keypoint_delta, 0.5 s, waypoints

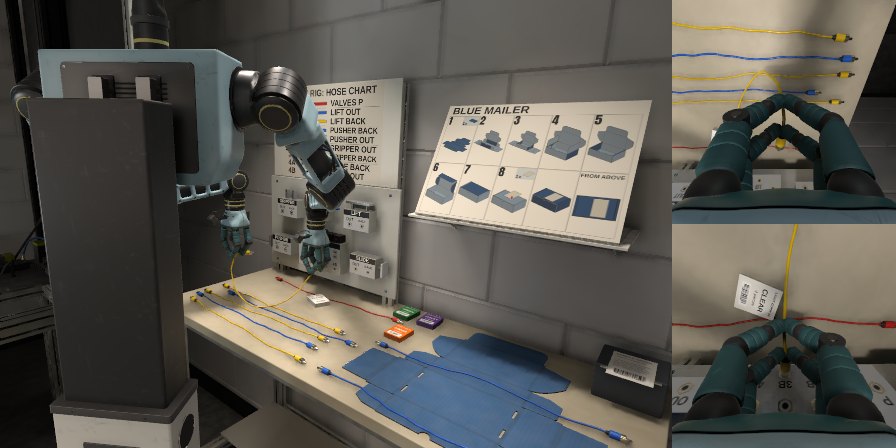R -58 422 1288, -1 100 0, -76 0 65, 0, tips 19 -4 131, 19 5 132, -19 10 131, -19 -5 131. L -298 354 1221, -1 100 1, -76 -1 65, 0, tips 19 5 131, 19 -5 132, -19 -9 130, -19 3 128. Base. Camera 520, 0 21 98, 100 -2 0

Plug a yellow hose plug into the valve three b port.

R507500503502499502502499502t500519489i500470479m500472483r500529481 L501500501496501502503501497t500483491i500526484m500521488r500484491 B500500500
